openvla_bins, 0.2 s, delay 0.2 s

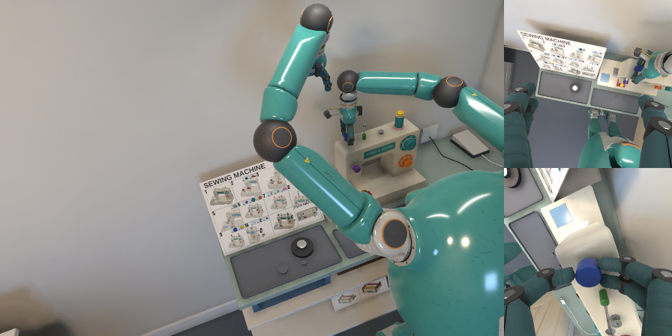R 352 -106 1311, 18 74 65, 3 -67 75, 27, tips 0 -24 129, 12 20 132, -12 21 132. L 152 -204 1012, 2 57 82, 89 -38 24, 126, tips 0 75 145, 12 -74 147, -12 -74 147. Base. Camera 1136, -17 -74 -65

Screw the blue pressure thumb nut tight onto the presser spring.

128 128 128 112 64 71 55 128 128 128 128 129 128 128 129 128 128 128 128 128 128 128 255 128 128 128 128 128 128 128 128 128 128 128 128
